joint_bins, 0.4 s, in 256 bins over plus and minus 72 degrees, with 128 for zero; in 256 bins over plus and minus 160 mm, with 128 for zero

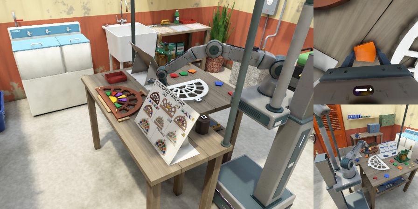R joints -45 75 9 53 -10 53 10, 506 512 24, 0 1 -100, 69 -73 0, 66. Torso joints 615. Base. Camera -685 1229 870, 74 -42 -53, -48 -87 3

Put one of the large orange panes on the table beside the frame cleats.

128 129 128 127 128 128 128 128 128 128 128 128
